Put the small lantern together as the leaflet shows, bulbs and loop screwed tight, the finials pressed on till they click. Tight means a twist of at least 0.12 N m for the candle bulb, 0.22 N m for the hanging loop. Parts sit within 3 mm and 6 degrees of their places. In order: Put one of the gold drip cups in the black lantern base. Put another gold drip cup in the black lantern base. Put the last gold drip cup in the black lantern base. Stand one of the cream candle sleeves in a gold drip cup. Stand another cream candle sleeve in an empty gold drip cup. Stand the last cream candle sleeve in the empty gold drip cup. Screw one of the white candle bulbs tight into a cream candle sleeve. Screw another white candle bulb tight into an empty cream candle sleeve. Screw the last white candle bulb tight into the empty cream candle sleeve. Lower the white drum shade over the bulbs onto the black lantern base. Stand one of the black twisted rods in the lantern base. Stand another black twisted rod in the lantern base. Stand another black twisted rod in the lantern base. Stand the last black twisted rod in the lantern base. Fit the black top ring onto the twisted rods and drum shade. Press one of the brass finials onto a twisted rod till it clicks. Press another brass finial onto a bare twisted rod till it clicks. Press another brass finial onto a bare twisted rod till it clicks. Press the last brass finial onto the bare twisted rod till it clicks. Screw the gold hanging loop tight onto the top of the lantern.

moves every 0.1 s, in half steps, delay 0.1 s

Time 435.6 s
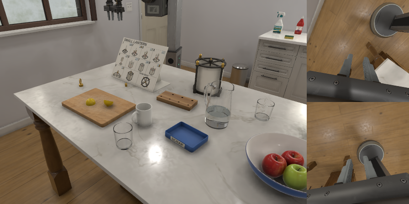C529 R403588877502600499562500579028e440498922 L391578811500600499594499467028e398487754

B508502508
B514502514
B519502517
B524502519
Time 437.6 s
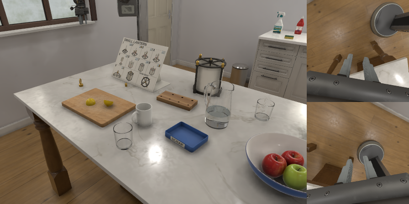C529 R313588811502600500508500600028e318498869 L341577750500600498597500525028e377487705

B571504567
L502500498500498500500 B572504568
B573504569
L502500498 B571504568
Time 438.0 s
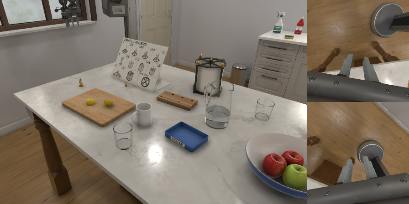C529 R293588777502600500487500599028e286498835 L332577723501600499590500545028e376487687

B570504568
B569504566
B568504565
B566504563
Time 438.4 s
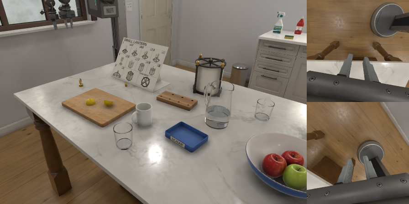C529 R279588742502600501468500595028e262498797 L329577696501600499579500562028e380487669

B563504560
B560504557
B558503554
B554503550
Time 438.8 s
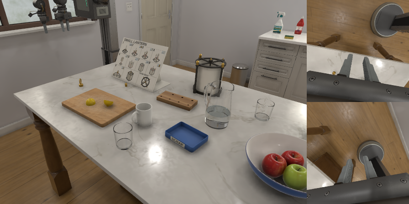C529 R274588707502600501451500587028e247498758 L332577671501600499566500575028e386487654

B550503547
B546503544
B543502538
L500498502 B538502533
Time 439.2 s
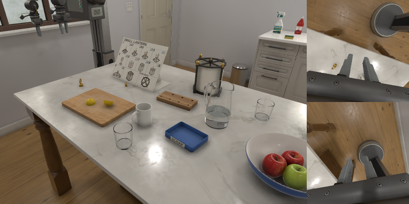C529 R275588679502600501439500579028e240498725 L337577652501600499554500584028e393487643

R500498504 B534501529
B528501524
L500498504500502500500 B525501520
B520501517
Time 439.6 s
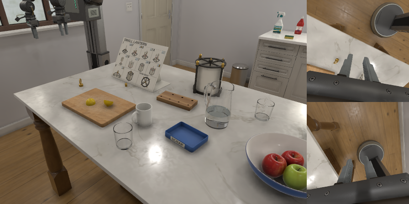C529 R277588660502600501432500573028e238498704 L341577639501600500546500589028e398487636

R500498504 B514501511
B509501507
hold
L498498506 B504500506
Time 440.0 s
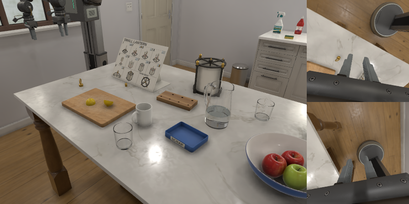C529 R278588652501600502429500570028e237498694 L343577633501600500543500590028e400487633

B508501514
B516501525
R504504492 L504504492 B523501533
B529501538
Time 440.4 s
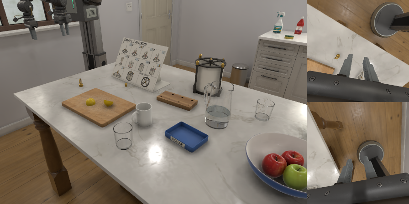C529 R281587649502600501426501567028e239498687 L347577633502600499539500592028e404487633

L502504492 B536502546
B541502554
R500498502 B547503562
B550503567
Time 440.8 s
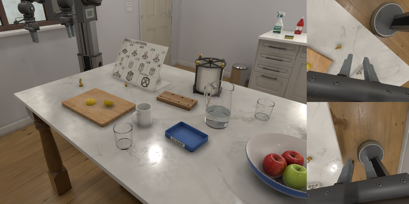C529 R294588627501600502417500555028e246498660 L361577621501600500525500597028e417487631

B553503572
L506502498 B556504577
B557504580
R504500500 L504500500500498500500 B557504579
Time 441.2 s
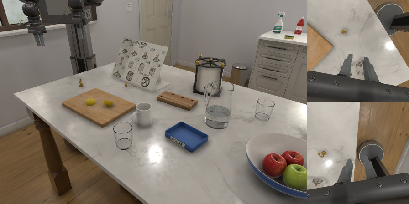C529 R317588601501600502407500536028e263498623 L384577610502600500504500600028e436487632

B556504578
B554504577
B552503573
B550503569
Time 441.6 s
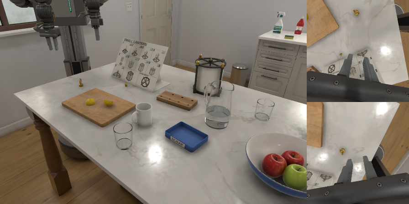C529 R348588580500600502401500513028e290498588 L411577604501600501479500598028e456487638

R500500500 B544503563
B540502557
B533502546
L496498504 B527501538
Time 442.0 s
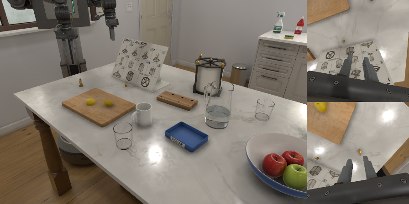C529 R376588568500600502400500493028e318498565 L434577604501600501461500592028e471487646

R494498504 B520501529
L494498502 B514501518
R494498500 L494498500500502500500 B506500509
R494498500 L494498498
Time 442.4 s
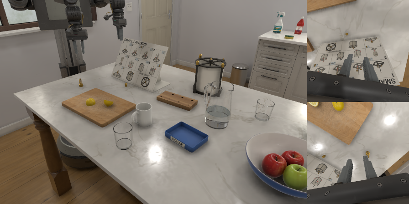C529 R390588564500600502401500484028e332498556 L444577605501600501453500588028e478487650

hold
hold
hold
hold
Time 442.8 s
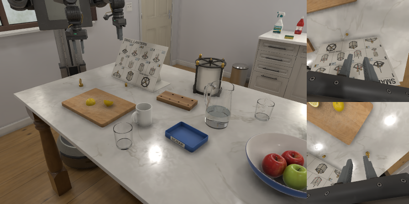C529 R389588564500600502401500484028e332498555 L443577605501600501453500588028e478487650

hold
hold
hold
L498498502
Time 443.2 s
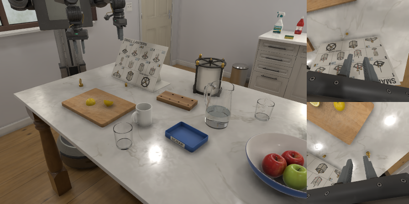C529 R390588564500600502401500484028e333498555 L444577605501600501453500588028e478487650

hold
L500500500
R494516508500502500500
R486536520
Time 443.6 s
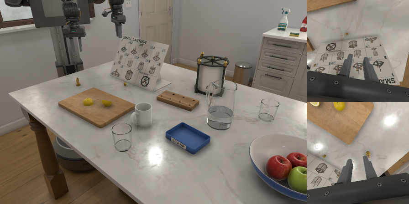C529 R390588564500600502401500484028e333498555 L444577605501600501453500588028e478487650

R476560534500504500500
R470574542498506500500
R468584548498508500500
R465586552498508500500
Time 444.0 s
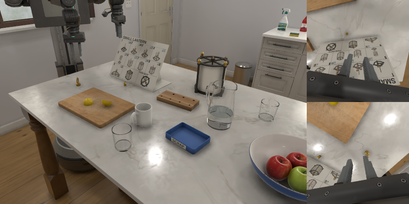C529 R386598570500600501401500487028e332505553 L444577605501600501453500588028e478487650

R465586552500508500500
R465588550500508500500
R468586548500506500500e510566502
R468580546498506500500e512558508
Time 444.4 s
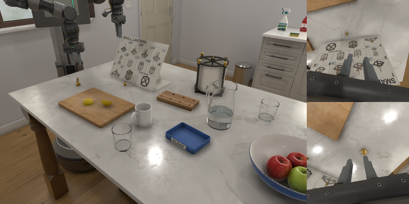C529 R380615580500600501400500492028e333518552 L444577605501600501453500588028e478487650

R474564540498506500500
R480548530
R490528516
hold
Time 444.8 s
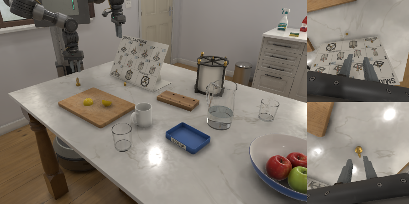C529 R374628587500600500400500496028e335528553 L444577605501600501453500588028e478487650

R500502500
hold
hold
R498522496500496500500
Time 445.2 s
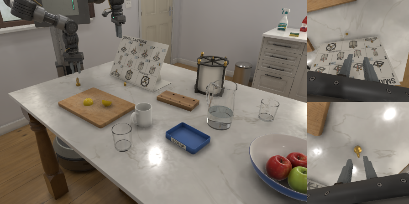C529 R374630588500600500400500496028e335530554 L444577605501600501453500588028e478487650

R498544492500492500500
R498558492
R500556496
R498554498 L500500500
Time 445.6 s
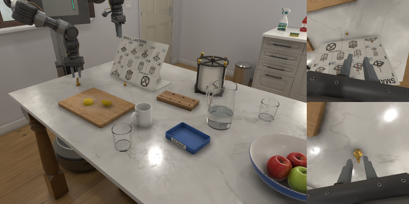C529 R374638587500600500400500492028e335535554 L444577605501600501453500588028e478487650

R500546500
R500528500
R500512502
hold
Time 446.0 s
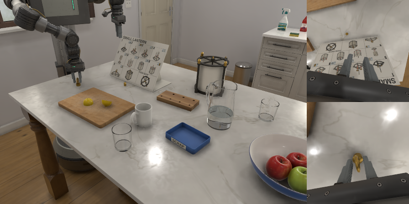C529 R374646587500600500400500492028e335542556 L444577605501600501453500588028e478487650

hold
R500498500500498500472
hold
hold
hold
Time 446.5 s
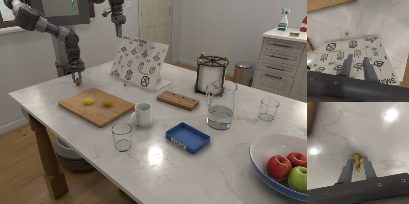C529 R374646587500600500400500492020e335542556 L444577605501600501453500588028e478487650

hold
hold
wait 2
R500480500 L502522494500494500510
R500464500500502498500 L506546484500488500500
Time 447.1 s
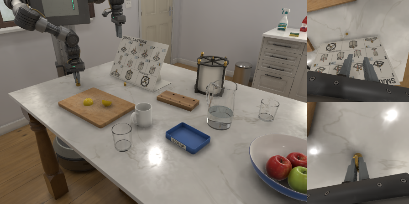C529 R374646587500600500400500492006e335542556 L444577605501600501453500588028e478487650

R500468500 L508574476500482500500
R498488500500500500500 L510588470500478500500
L512598468500476500500
L514602466498474500500
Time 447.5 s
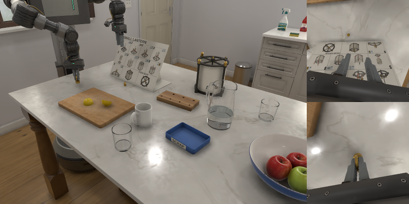C529 R374641587501600500400501492006e334539554 L445592600501600502442499581038e478496644

R500498500 L512602468498474500500
L512602468498474500500e490566466
Re506494502 L512600468498474500500
L512600466498474500500
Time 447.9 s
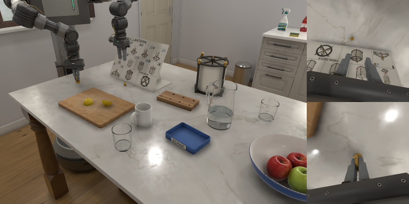C529 R374641587500600500400500492006e334539554 L448612594500600501428499570038e477510637

L510596468498474500500
L510590470498478500500
L508570476498482498500
L506550482498486498500
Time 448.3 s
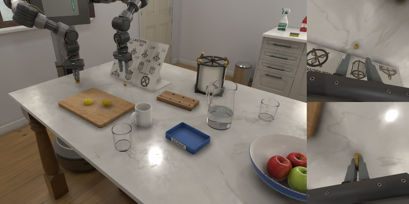C529 R374641587500600500400500492006e335538554 L450631588500600501418499557038e474523631

L502526490
L502508496498498500500
hold
hold
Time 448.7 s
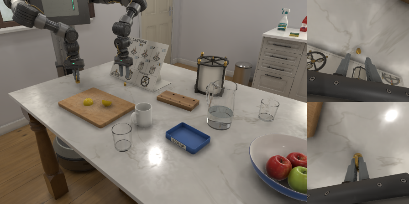C529 R374641587500600500400500492006e335538554 L451636586500600500415500553038e472529629

hold
R500500500 L496520500
L494540502
L494556502
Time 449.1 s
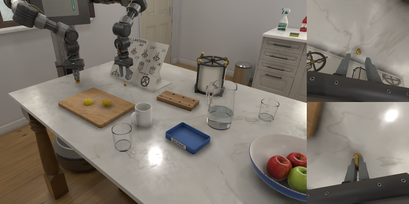C529 R374641587500600500400500492006e335538554 L451638586500600500416500554038e472529629

L498554500
L500550500
L500542502498500500500
L498526502
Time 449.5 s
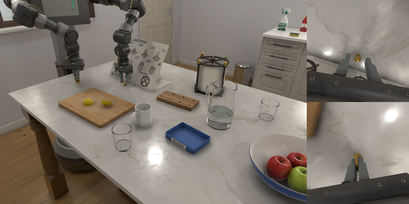C529 R374641587500600500400500492006e335538554 L450648586500600500416500553038e470537628

L498510500
hold
hold
L500500500500500500462
hold
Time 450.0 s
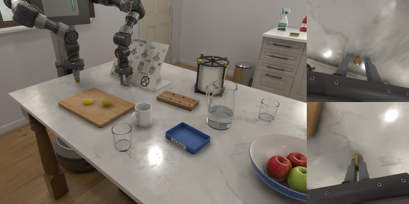C529 R374641587500600500400500492006e335538554 L450651586500600500416500553038e469540628

hold
hold
hold
hold
R482490482500506500500 L492474500500502500500
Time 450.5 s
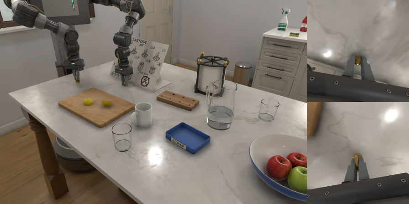C529 R374641587500600500400500492006e335538554 L450651586500600500415500553016e469540628

R464480462500514500500 L482448496500506500500
R443468437500522500500 L458430488500516500500
R431464427502526500500 L434430481502524500500
R421458417502528500500 L416430477502530500500
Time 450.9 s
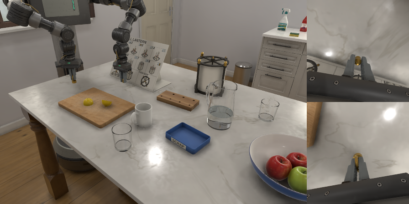C529 R368638581500600500400500500006e327535549 L447643585500600499418500557016e470534627

R421458415500530500500e400456455 L414432477502530500500e462452454
R423458415500530500500e400454463 L416434479500532500500e460446456
R425458417500530500500 L418434479500532500500e458448456
R423458419500530502500 L418434481500532500500
